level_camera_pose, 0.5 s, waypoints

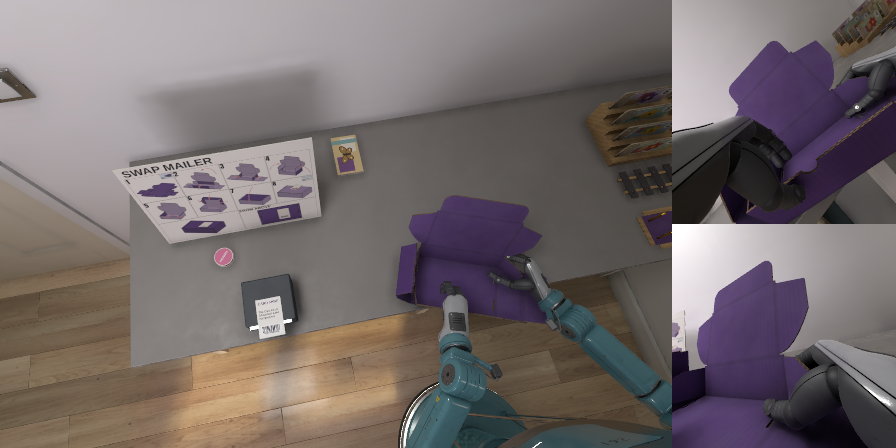R 420 997 263, -87 41 27, 11 -37 92, 23, tips 20 31 124, 21 69 126, 4 68 125. L 273 950 164, 2 92 39, -5 40 -92, 36, tips 15 -21 124, 21 -73 125, 4 -72 125. Base. Camera 1812, 0 93 36, 100 0 0
R605749316413541527511463592023t500500500i500500500m500500500 L568737291502592539495540408036t500500500i500500500m500500500 B500500500

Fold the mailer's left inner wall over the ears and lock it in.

R605750317413541527511463592082t495465500i500526499m500528500 L566741288505593536488536408028t501499500i500509500m500509500
